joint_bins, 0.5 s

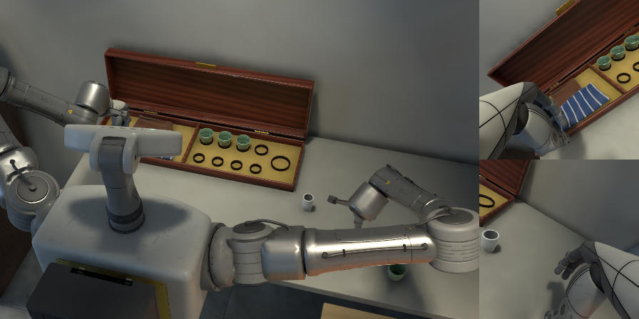R joints 59 98 -83 115 -130 40 -109, 506 -467 105, 0 0 -100, 97 -25 0, 61, tips 12 12 134, 26 89 136, 7 89 135, -11 43 71. L joints 98 74 -123 124 43 -44 95, 610 284 163, -9 0 -100, -100 -1 9, 9, tips 17 -38 135, 24 -63 135, 6 -63 136, -11 -64 132. Torso joints 740. Base. Camera -555 -356 1382, 68 16 -72, 24 -97 2

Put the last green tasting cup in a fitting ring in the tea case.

111 159 119 123 134 91 116 150 128 128 128 128 128 128 128 128 128 128 128 128 128 128 128 128 128 128 128 22 128 128 128 128 128 128 128 128 128 128 128 128 128 128 128 128
